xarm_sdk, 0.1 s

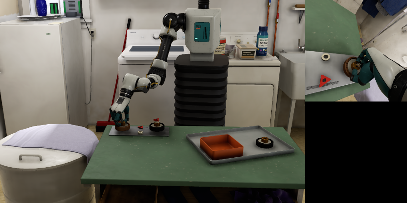R 563 -353 855, 0 0 -100, 92 -38 0, 13, tips 17 27 106, 18 66 108, 6 43 69, -10 40 62, -21 40 56. Base. Camera 2096 105 1494, -93 -18 -31, -19 98 -1
arm.set_servo_cartesian([563.2, -352.5, 855.1, -179.7, -0.2, 67.6])
arm.set_gripper_position(112)
arm.move_thumb(17.4, 26.7, 106.3)
arm.move_index(17.7, 65.5, 108.0)
arm.move_middle(6.3, 43.3, 69.2)
arm.move_ring(-9.5, 39.9, 61.8)
arm.move_little(-20.8, 39.8, 55.6)
base.move(0.0, 0.0, 0.0)

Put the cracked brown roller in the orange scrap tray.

arm.set_servo_cartesian([563.2, -351.9, 865.9, -179.7, -0.2, 67.6])
arm.set_gripper_position(0)
arm.move_thumb(17.6, 32.6, 103.9)
arm.move_index(18.7, 56.6, 104.5)
arm.move_middle(6.3, 43.3, 66.2)
arm.move_ring(-9.5, 39.9, 58.8)
arm.move_little(-20.7, 39.8, 54.1)
base.move(-0.1, 0.1, 0.0)
